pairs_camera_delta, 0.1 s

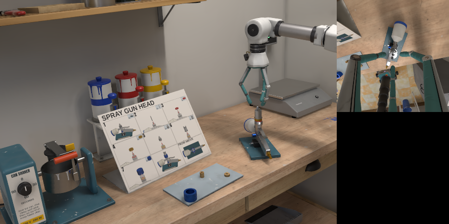R 365 -44 1476, 9 94 33, 98 -3 -17, 48, tips 0 -30 199, 26 15 200, -26 15 200. Base. Camera 1569, -8 -94 -33

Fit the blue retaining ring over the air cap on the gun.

position x=-21 y=+12 z=-28 rotation rx=+1.9 ry=-4.0 rz=+0.9 grip=+11 thumb thumb_x=+0 thumb_y=-6 thumb_z=+0 index index_x=+5 index_y=+3 index_z=+0 middle middle_x=-5 middle_y=+3 middle_z=+0 | base forward=+0 left=+0 turn_left=+0.0
